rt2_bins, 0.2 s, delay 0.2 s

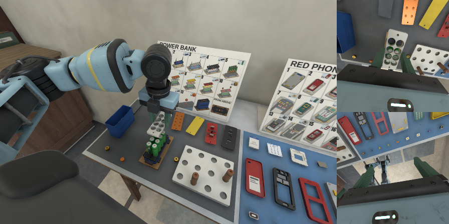R 371 -313 229, 0 0 -100, 0 -100 0, 110. L 476 217 118, 0 1 -100, 7 -100 -1, 43. Base. Head 28 43. Camera 203 39 465, 64 34 -68, 47 -88 0

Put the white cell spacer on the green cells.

0 128 128 128 128 128 128 0 128 128 128 128 128 128 176 128 128 128 128 128
